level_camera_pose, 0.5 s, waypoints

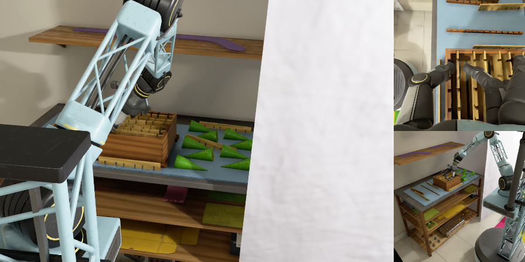R -279 631 1359, -56 80 19, 22 -8 97, 16, tips 0 -21 176, 30 114 166, 0 18 178, -30 113 166. Base. Camera 781, 2 43 90, 100 -4 0
R430658590444580519522492597016t500500500i500500500m500500500r500500500 B500500500

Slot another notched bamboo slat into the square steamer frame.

R430646590444580519522492597015i500510492m500501500r500512491
